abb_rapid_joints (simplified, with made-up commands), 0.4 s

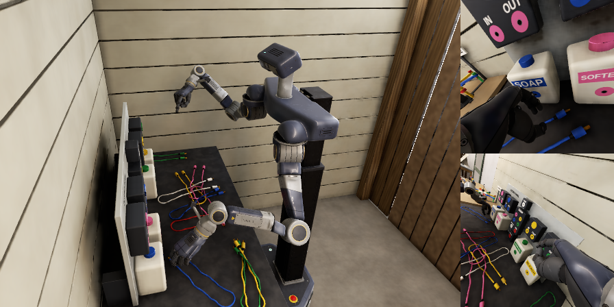R joints 82 69 -38 80 105 -103 -36, 407 -429 332, 12 32 -94, 76 58 30, 0, tips 33 78 94, 29 110 121, 6 41 64, -10 38 59, -22 37 54. L joints 77 36 -78 100 19 -66 47, 523 329 63, 18 -18 -97, -86 -51 -7, 24, tips 15 -27 124, 23 -66 125, 7 -66 125, -10 -40 66, -21 -39 59. Torso joints 605. Base. Camera 567 1184 1014, -22 -83 -51, -97 24 2
T_ROB_R: MoveAbsJ [82.2,68.9,-37.9,80.1,104.7,-103.1,-35.7], v10, fine, tool0;
T_ROB_R: g_MoveTo 0.0;
T_ROB_R: Set_thumb [32.6,78.3,94.3];
T_ROB_R: Set_index [29.1,109.7,121.4];
T_ROB_R: Set_middle [5.7,40.6,63.7];
T_ROB_R: Set_ring [-9.8,37.9,58.7];
T_ROB_R: Set_little [-22.1,37.3,54.3];
T_ROB_L: MoveAbsJ [76.7,35.8,-78.5,100.1,18.7,-65.6,46.5], v10, fine, tool0;
T_ROB_L: g_MoveTo 23.7;
T_ROB_L: Set_thumb [15.2,-27.5,124.4];
T_ROB_L: Set_index [23.5,-66.2,125.2];
T_ROB_L: Set_middle [6.7,-66.2,125.1];
T_ROB_L: Set_ring [-9.7,-40.5,66.0];
T_ROB_L: Set_little [-20.8,-38.9,59.3];
Set_torso [605.2];
Set_base [0.0,0.0,0.0];

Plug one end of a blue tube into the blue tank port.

T_ROB_R: Set_thumb [32.5,78.6,94.9];
T_ROB_R: Set_middle [5.7,40.6,63.6];
T_ROB_R: Set_little [-22.0,37.3,54.2];
T_ROB_L: MoveAbsJ [76.7,35.2,-78.8,99.6,18.0,-65.0,46.5], v20, fine, tool0;
T_ROB_L: g_MoveTo 24.5;
T_ROB_L: Set_thumb [15.1,-26.8,124.5];
T_ROB_L: Set_index [23.3,-66.5,125.2];
T_ROB_L: Set_middle [6.8,-66.6,125.2];
T_ROB_L: Set_ring [-9.8,-40.5,66.6];
T_ROB_L: Set_little [-20.6,-38.8,59.4];
